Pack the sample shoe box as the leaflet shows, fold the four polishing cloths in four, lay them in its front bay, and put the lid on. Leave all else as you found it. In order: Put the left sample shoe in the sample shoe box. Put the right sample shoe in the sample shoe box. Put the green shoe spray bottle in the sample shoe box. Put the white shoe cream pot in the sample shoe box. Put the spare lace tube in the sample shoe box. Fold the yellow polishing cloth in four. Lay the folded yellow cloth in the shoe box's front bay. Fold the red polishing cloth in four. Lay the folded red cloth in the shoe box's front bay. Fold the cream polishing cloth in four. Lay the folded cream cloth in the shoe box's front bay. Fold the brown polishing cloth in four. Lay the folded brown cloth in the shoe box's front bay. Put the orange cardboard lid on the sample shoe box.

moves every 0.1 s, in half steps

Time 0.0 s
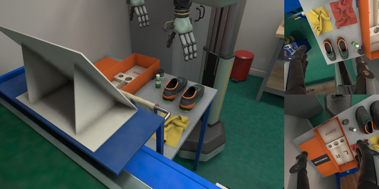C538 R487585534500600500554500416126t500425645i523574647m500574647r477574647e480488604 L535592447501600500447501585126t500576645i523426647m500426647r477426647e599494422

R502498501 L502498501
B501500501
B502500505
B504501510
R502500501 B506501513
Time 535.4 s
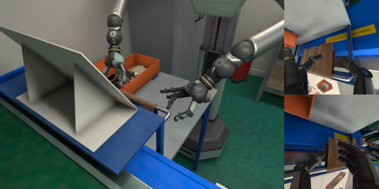C538 R461624432501565424600500502036t500473645i523525646m500526647r477526647e470547558 L523625383427565476530500405050t500534645i523398630m500467647r477397629e644554428

R495506506500496500500t500490500i500510500m500510500r500510500
Rt500489500i500511500m500511500r500511500
Rt500488500i500512500m500511500r500511500
Rt500488500i500512500m500512500r500512500
Rt500488500i500511500m500511500r500511500
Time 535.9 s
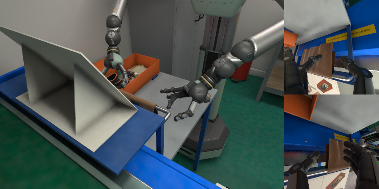C538 R460625432502565424600500503067t500457645i523542647m500542647r477542647e470548558 L524625383427565476530500405050t500534645i523398630m500467647r477397629e644554428

Rt500491500i500508500r500508500
Rt500491501i500510500m500507500r500511500
Rt500486502i500524499m500513501r500526498
Rt500479501i500539493m500521501r500535495
Rt500477499i500538489m500522499r500542485
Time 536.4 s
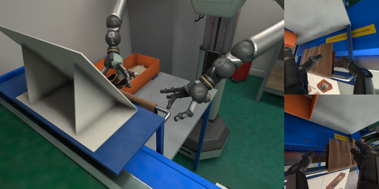C538 R460625432502565424600500503109t500437647i523577644m500564648r477577644e470548558 L524625383427565476530500405050t500534645i523398630m500467647r477397629e644554428

Rt500484498i500530486r500527487
Rt500491498i500519487m500507499r500516490
Rr500508495
Rr500505496
Rt500501500m500498500r500504497
Rt500501500i500502498
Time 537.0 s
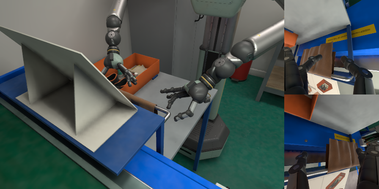C538 R460625432502565424600500503126t500425645i523598633m500573647r477602630e470548558 L524625383427565476530500405050t500534645i523398630m500467647r477397629e644554428

Rt500502500i500504496 L502500501m500501500
R502500501t500501500m500499500 L502502501
R502502501t500505502i500504497m500493502r500498501 L501502503t500499500
R502502501500498500500t500502500i500505495m500498500r500499500 L501502503500502500500
R502502501t500504500m500497500r500501499 L501504503m500501500
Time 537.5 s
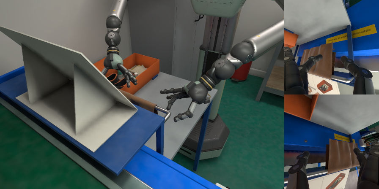C538 R460626432503565424600500504122t500429646i523600631m500568648r477601630e470548557 L523626383427565477530500405049t500534645i523398630m500468647r477397629e643554428

R502504501t500503499m500498499r500502499 L502504501
R504504502t500503499m500497499 L501504503500502500500t500499500m500502500
R503502499500498500500t500503499m500497499 L499504502
R503502499t500504500m500496500 L499504502t500498500
R503504499m500495500 L499504502
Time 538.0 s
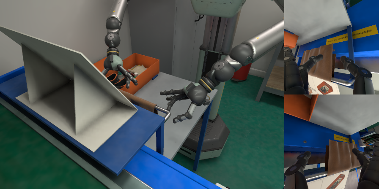C538 R460627431504565424600500505111t500434645i523602629m500563647r477602630e471549556 L523627383427565478529500404046t500533645i523398630m500469647r477397629e642555428

R503506499t500504500m500495500 L499506502500502500500m500501500
R501504498t500507500m500496500 L499506502
R501504498500498500500t500509500m500495500 L500504500t500499500m500501500
R501504498t500509500m500495500 L498504499
R501504498t500508500m500495500 L498506499499502502500t500498500m500501500
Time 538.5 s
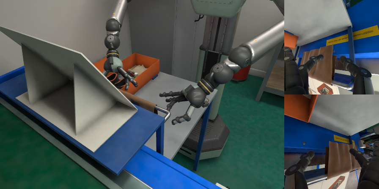C538 R460629430505565424600500506094t500444645i523602629m500556647r477602630e471550555 L522630383427565479528500404044t500532645i523398630m500470647r477397629e641556429

R502504496497498501500t500507500m500495500 L497506501
R503504495t500506500m500495500 L497506501m500502500
R502504496t500506500m500495500 L496506500
R502506496t500506500m500495500 L496506500500502500500t500499500
R502506496t500506500m500495500 L496506500
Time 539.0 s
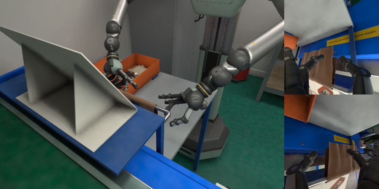C538 R460631428505564423600500507079t500452645i523602629m500548647r477602630e472552553 L520632382426564480526500403041t500530645i523398630m500472647r477397629e638558429

R502506496500498500500t500506500m500495500 L496506498t500499500m500501500
R500504496t500506500m500495500 L496506500t500499500
R501506494t500506500m500494500 L496506500t500498500m500501500
R504506493t500506500m500495500 L496508498500502500500
R501506494t500504500m500494500 L496508498m500501500
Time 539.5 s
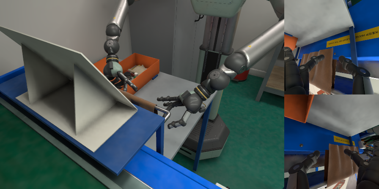C538 R460633426506564424600500507064t500460645i523602629m500541647r477602630e474553550 L519634381426564481525500403038t500528645i523398630m500473647r477397629e635559430

R501506494500498500500t500504500m500495500 L494506499
R501506494t500505500m500494500 L493506501m500501500
R501506494t500505500m500495500 L495506497500502500500t500499500
R501506494t500505500m500494500 L495506497m500502500
R502506492500498500500t500505500m500495500 L492506498t500499500
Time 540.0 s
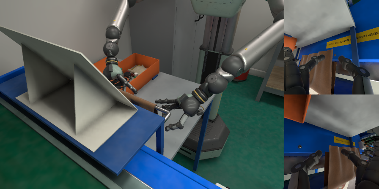C538 R460636424507564424600500509050t500466645i523602629m500533647r477602630e475555547 L516637380426564482524500403035t500527645i523398630m500475647r477397629e631561431

R502506492t500506500m500495500 L492508498t500499500
R500508491t500506500m500495500 L492508498t500499500
R498508490t500506500m500495500 L491508495500502500500
R496508482t500502500m500498500 L486508488
R492510473t500505499i500500501m500494499r500500499 L479510484
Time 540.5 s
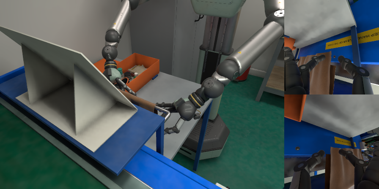C538 R459638420508564424600500510037t500472645i523602629m500527647r477602630e479558542 L512640378425564483523501403034t500527645i523398630m500475647r477397629e624563434

R498508474t500502500m500499500r500501499 L477508488
R504504479t500503499m500498499 L479504496
R512500486t500500499m500500501r500504496 L482500509
R522498489t500499500r500503497 L485498517
R523498491t500499500 L487496516
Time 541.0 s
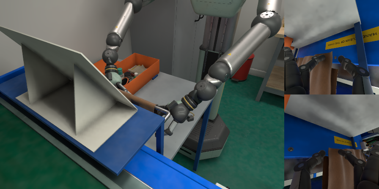C538 R460640414508564424600500509033t500474645i523602629m500525647r477600631e484560535 L506641378426564482523500403034t500527645i523398630m500475647r477397629e615564438

R518498491m500499500r500502498 L488496514
R511498497 L494498511
Rr500504497
hold
Rr500502498
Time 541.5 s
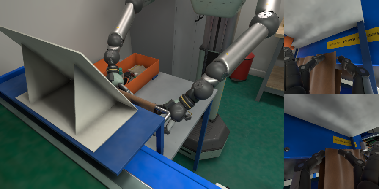C538 R462640413507564424600500509033t500474645i523602629m500524647r477603629e484560534 L505641379426564482523500403034t500527645i523398630m500475647r477397629e613565438

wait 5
R505496503 L504496505
hold
R503496504
hold
hold
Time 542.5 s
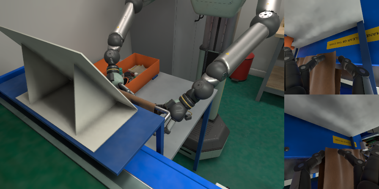C538 R462640413507564424600500509033t500474645i523602629m500524647r477603629e484560534 L505641379426564482523500403034t500527645i523398630m500475647r477397629e614564438

R503496504t500502500m500498499 L503496504m500501500
R503494504t500503499m500494498r500499501 Lt500496499i500500499m500506498r500501501
R503492504t500501500m500498500r500499500 L504494505t500498500i500499499m500502500r500501500
Rt500503500m500497500r500500499 Lt500495500m500503500
Rt500502500m500498500r500501500 Lt500498499m500503499
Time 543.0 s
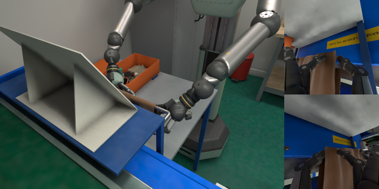C538 R462639413507564424600500509027t500476644i523602629m500521646r477602629e484560534 L505641379426564482523500403027t500523645i523400631m500479646r477401632e614564438

Rt500505499i500498502m500492498r500499501 Lt500499500m500501500r500497497
Rt500501500i500500499m500498500r500501500 Lt500497500m500503500
Rt500501501m500502501 Lt500499500m500502500r500496496
R504496502t500502500i500500499m500498500r500499501 Lt500495499i500501500m500507498r500498498
Rt500500501i500503497m500500501r500499500 Lt500498500i500498498m500501500r500496496
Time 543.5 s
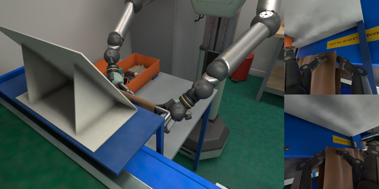C538 R462639413507564424600500509021t500479645i523598633m500517646r477602630e484560534 L505641379426564482523500403019t500520644i523401633m500484645r477402634e614564438

Rm500501500 Lt500499500m500501500r500496496
Rt500503499i500504497m500496499r500501500 Lt500496499i500498498m500505499r500497497
Rt500501500i500504496m500499500r500501499 Lt500499501i500496497m500501501r500495496
Rt500504500m500498501 L503496504t500500501
Rt500503499i500501499m500497499r500499501 Lt500497499i500497498m500504499r500496497
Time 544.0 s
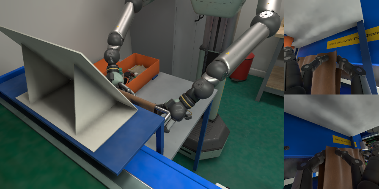C538 R462639413507564424600500509017t500481645i523602630m500516647r477602629e484559534 L505641379426564482523500403016t500519645i523400632m500485646r477400631e614564438

Rt500501500i500501499m500499500r500501500 Lt500498500i500497497m500500501r500497497
Lt500498499i500498498m500503499
Rt500503499i500499501m500496499r500499501 Lt500500501m500498501
Rt500506498i500495504m500490497r500495504
Rt500508497i500494505m500488495r500494505
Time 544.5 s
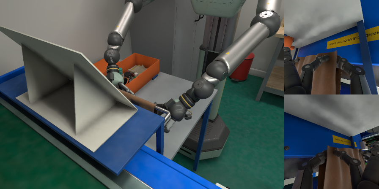C538 R462639413507564424600500509006t500485643i523599632m500509644r477600631e484559534 L505641379426564482523500403014t500517645i523398630m500486646r477398629e614564438

Rt500507498i500494505r500494505 Lt500498500m500501500
Rt500505499i500494505m500494498r500494505 Lm500504499
Ri500493505r500494505 Lt500494498i500504503m500509497r500504503
Rt500504499i500493504r500493505 Lt500491497i500506505m500513495r500506505
Ri500493504m500494498r500493504 Li500506505r500506505
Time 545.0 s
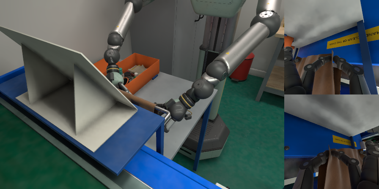C538 R462639413507564424600500509000t500489643i523589639m500505643r477591639e484559534 L505641379426564482523500403000t500512644i523402633m500494644r477402632e614564438

Rt500504499i500493504r500496502 Lt500494498i500506505m500507497r500506505
Ri500493504r500495503 Li500506505r500506505
Rt500505499i500493504r500493504 Li500507505r500507505
Ri500493503 Li500507504r500507504
Rm500493497r500496502 Li500504503r500507504
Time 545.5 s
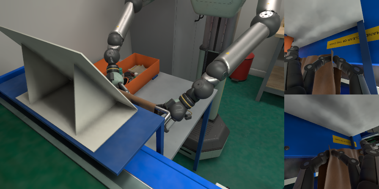C538 R462639413507564424600500509000t500489643i523579644m500505644r477582644e484559534 L505641379426564482523500403000t500511644i523412640m500494644r477412640e614564438

Rt500505498r500498501 Li500505503r500507504
Li500505503r500507504
Rm500492497r500498500 Li500502501r500507503
Li500501501r500505502
Rr500498501 Li500501501r500504502
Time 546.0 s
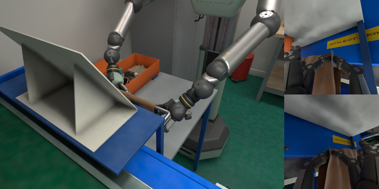C538 R462639413507564424600500509000t500489643i523577645m500505644r477579644e484559534 L505641379426564482523500403000t500511644i523415642m500494644r477421644e614564438

Li500501500
Rt500506498 Li500497498
R503498506 L505498507i500497498
R508496511503500499500 L510498512i500501500
R513496518504500497500 L517496520504500497500i500501501
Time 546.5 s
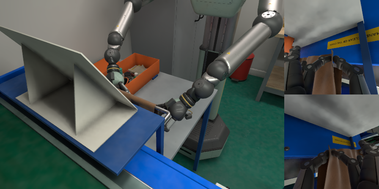C538 R463639414508565424600499509000t500489644i523577645m500505644r477578645e483559535 L506641381426565483523501403000t500511644i523415642m500494644r477423646e616564437

R518496525504500497500e489488512 L522494527506500497500i500502501
R523496530506500497500 L525494531506500497500
R524496533507500495500 L527496534506500497500i500499499m500507497
R525498534508498493500 L529496535508500493500i500501500
R525498534511498492500 L529496535512500490500i500502501
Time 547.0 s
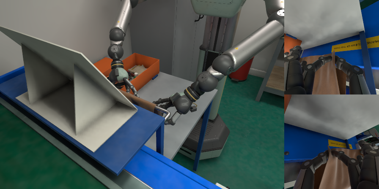C538 R469639422511569429599494509000t500489644i523577645m500505644r477578645e478555541 L513640389429570487524506403000t500511644i523416643m500494644r477423646e626562433

R525498534514500490500 L527494534514500490500i500503501e508480493
R525498534517500489500 L529496535517502489500i500503501
R526498532517500489500 L530494534517502489500i500503501
R526500532517500489500 L530494534517500489500i500504501
R526500532518500487500 L529494535518500487500
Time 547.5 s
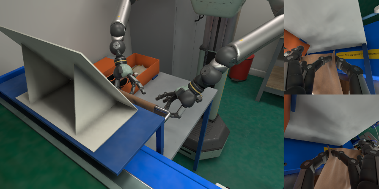C538 R476639431519578440598482507000t500489644i523577645m500505644r477578645e476551544 L520639398437578498525519405000t500511644i523422645m500494644r477423646e631557431

R525498531518500487500 L530494534518500487500
R526498532518498487500 L528496533518500487500
R527498534517498489500 L528498533518502487500
R527498534517500489500 L527496534517502489500
R525498534515500488500 L529496535517500489500
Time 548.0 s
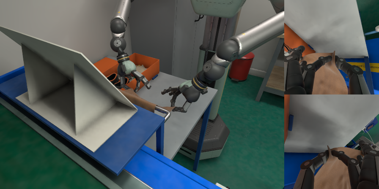C538 R482639440528584453595469503000t500489644i523577645m500505644r477578645e476548543 L528639407446584512528531409000t500511644i523423645m500494644r477423646e632554430

R528498533515500488500e504490488 L529498535515500488500t500494498
R529498535517500489500 L530498534515500488500
R529498535517500489500 L530498534517500489500
R529498535517500489500 L530498534517500489500m500508497
R530498534518500487500 L530500534518502487500
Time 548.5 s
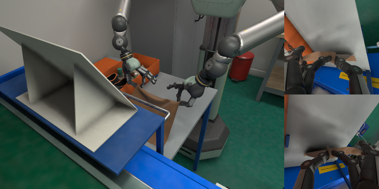C538 R490639449538586467591459497000t500489644i523577645m500505644r477578645e476546543 L536639416456586525532541415000t500511644i523423645m500494644r477423646e633553429

R530498534517500489500 L530500534518502487500
R530498534515498488500 L527498534515500488500
R527498534515498488500 L527498534514500490500e491492500
R527498534514500490500 L530498534514500490500
R529496535513500493500 L530496534514500491500
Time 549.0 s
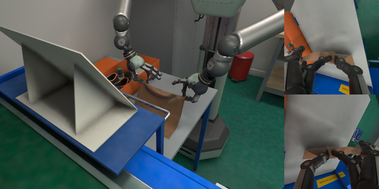C538 R498639458547586479586451491000t500489644i523577645m500505644r477578645e476545543 L543639425465586538537550421000t500511644i523423645m500494645r477423646e633552429

R531494536511500492500 L529492535510500494500
R530490534510500494500 L529490535508500493500
R530488534510500494500 L530488534510502494500
R528486533508500493500 L529486535510502494500
R528484533509500491500 L530484534510500494500
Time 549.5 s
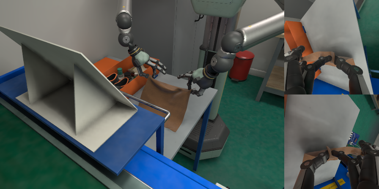C538 R505636467552584486583446486000t500489644i523577645m500505644r477578645e474544547 L551636434470584545540554426000t500511644i523423645m500494645r477423646e639552428

R529484535511498492500 L528484533510500494500
R528484533508498493500 L526484532508500493500
R527482530507500495500 L528482533508500493500t500494498
R526480532e491488513 L526480532
R525478531503500499500 L526478532503500499500
